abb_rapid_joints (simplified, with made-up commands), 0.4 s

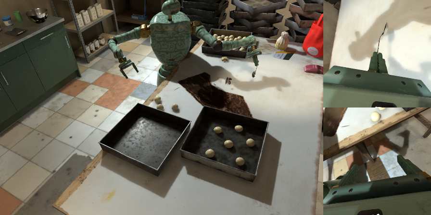R joints 13 78 2 114 -98 60 -44, 529 -353 102, 51 51 -69, 71 -71 0, 110. L joints 94 23 89 80 4 -113 72, 501 708 100, 69 15 -71, -47 -66 -59, 2. Torso joints 181. Base. Camera 2264 -62 1211, -75 -3 -66, 2 100 -6
T_ROB_R: MoveAbsJ [13.5,77.8,2.0,114.2,-97.9,60.3,-44.1], v10, fine, tool0;
T_ROB_R: g_MoveTo 110.0;
T_ROB_L: MoveAbsJ [94.1,22.8,89.5,79.8,3.6,-112.7,72.1], v10, fine, tool0;
T_ROB_L: g_MoveTo 1.8;
Set_torso [180.5];
Set_base [0.0,0.0,0.0];

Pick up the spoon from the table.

T_ROB_L: MoveAbsJ [95.4,21.6,103.0,81.3,4.7,-107.8,82.2], v150, fine, tool0;
T_ROB_L: g_MoveTo 0.2;
